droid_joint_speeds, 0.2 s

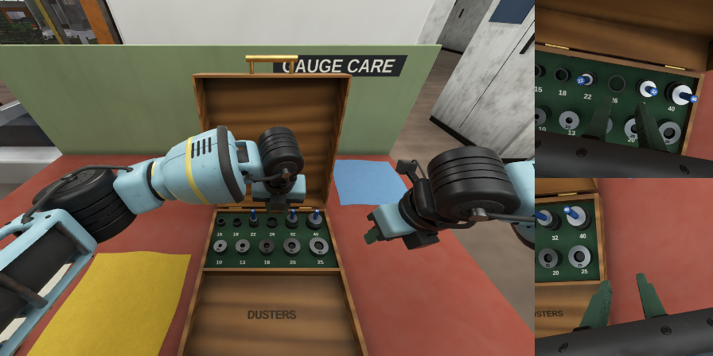R joints 123 61 -98 135 -99 81 -115, 406 -235 151, 26 4 -96, 17 -99 1, 34. L joints 102 9 -79 92 -113 96 -104, 507 -25 123, 24 -2 -97, -6 -100 1, 31. Torso joints 446. Base. Head 0 41. Camera 175 0 517, 75 0 -66, 0 -100 0

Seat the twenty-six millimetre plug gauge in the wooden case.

[0.00, 0.01, 0.00, 0.01, 0.00, 0.00, -0.01, 0.69, -0.06, 0.58, 0.04, 0.64, 0.06, 0.08, 0.19, 0.72, 0.000, 0.000, 0.000, 0.00, 0.00, 0.00]
